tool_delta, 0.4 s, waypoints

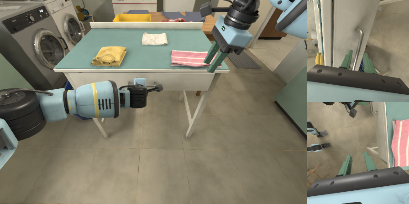R 185 220 364, -18 98 9, 0 -9 100, 36. L -56 429 490, 1 53 85, -1 85 -53, 32. Base. Head 0 48. Camera 1148, 0 74 67, 100 0 0

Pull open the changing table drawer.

R501500501500500501500 L500500508499501500500 B500500500
